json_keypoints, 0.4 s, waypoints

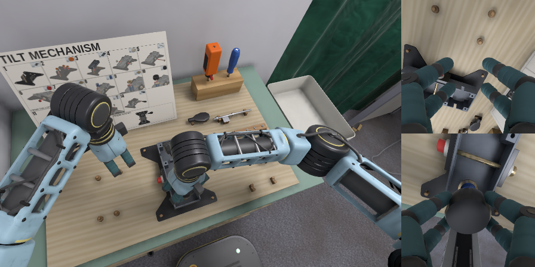R 388 113 109, -1 0 -100, 31 -95 0, 37, tips 19 -26 130, 19 27 131, -19 27 131, -19 -28 131. L 497 261 163, -2 -2 -100, 94 34 -2, 34, tips 19 25 131, 19 -25 131, -19 -25 131, -19 25 131. Base. Camera 253 182 692, 42 -25 -87, -33 -94 11
{"right": {"points": [389.5, 112.5, 229.3, 379.7, 139.6, 109.4, 397.2, 85.8, 109.2], "thumb": [19.0, -26.0, 130.3], "index": [18.6, 26.7, 130.9], "middle": [-18.6, 27.0, 130.6], "ring": [-18.6, -27.9, 131.3]}, "left": {"points": [499.1, 263.3, 283.3, 522.5, 270.3, 162.8, 471.7, 251.9, 164.0], "thumb": [18.8, 24.7, 131.2], "index": [18.6, -25.5, 131.3], "middle": [-18.6, -24.7, 130.6], "ring": [-18.6, 25.3, 130.6]}, "base": [0.0, 0.0, 0.000]}

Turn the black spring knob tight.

{"right": {"points": [388.4, 111.5, 229.8, 377.0, 142.8, 110.0, 397.7, 80.7, 109.7], "thumb": [19.2, -31.0, 130.8], "index": [18.6, 31.1, 131.1], "middle": [-18.6, 31.5, 130.7], "ring": [-18.6, -32.9, 131.6]}, "left": {"points": [498.6, 263.0, 283.7, 522.3, 270.3, 163.2, 471.2, 251.7, 164.3], "thumb": [18.8, 24.6, 131.3], "index": [18.6, -25.4, 131.3], "middle": [-18.6, -23.9, 130.5], "ring": [-18.6, 25.4, 130.5]}, "base": [-0.1, -0.1, 0.000]}
